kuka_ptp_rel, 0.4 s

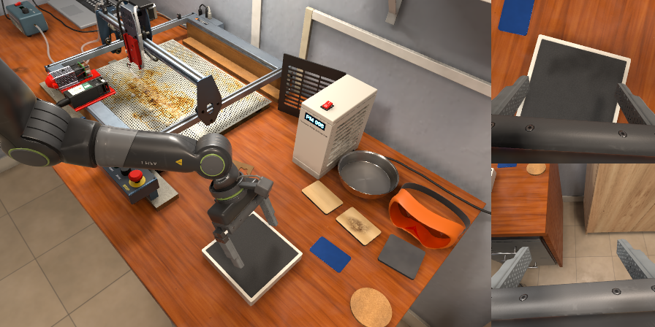R joints 3 24 102 55 -67 135, 517 -250 230, 52 51 -68, 73 -68 5, 110. L joints 4 14 79 -147 61 -43, 498 272 67, 40 -28 -87, -57 -82 0, 110. Torso joints 888. Camera 477 -111 704, -1 68 -73, 100 3 2

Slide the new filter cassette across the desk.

L: PTP_REL {A1 0.46, A2 -1.09, A3 -6.77, A4 1.02, A5 -5.40, A6 -3.89}
L: GRIP(70.0)
